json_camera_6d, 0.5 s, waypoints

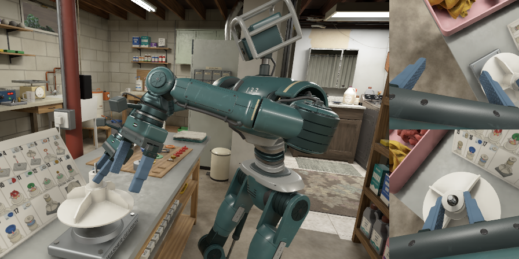R -283 133 717, -58 80 -17, -54 -22 81, 35. L -144 97 518, -38 92 -5, -59 -20 78, 99. Base. Camera 507, 5 -97 -22
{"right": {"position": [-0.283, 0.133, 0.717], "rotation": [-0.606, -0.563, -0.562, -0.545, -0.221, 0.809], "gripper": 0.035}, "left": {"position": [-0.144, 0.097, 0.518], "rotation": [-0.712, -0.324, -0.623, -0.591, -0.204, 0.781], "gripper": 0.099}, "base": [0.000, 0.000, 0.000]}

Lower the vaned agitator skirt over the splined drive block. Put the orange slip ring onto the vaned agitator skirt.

{"right": {"position": [-0.284, 0.151, 0.720], "rotation": [-0.606, -0.565, -0.560, -0.546, -0.217, 0.809], "gripper": 0.000}, "left": {"position": [-0.145, 0.097, 0.518], "rotation": [-0.712, -0.324, -0.623, -0.591, -0.204, 0.781], "gripper": 0.099}, "base": [0.000, 0.000, 0.000]}
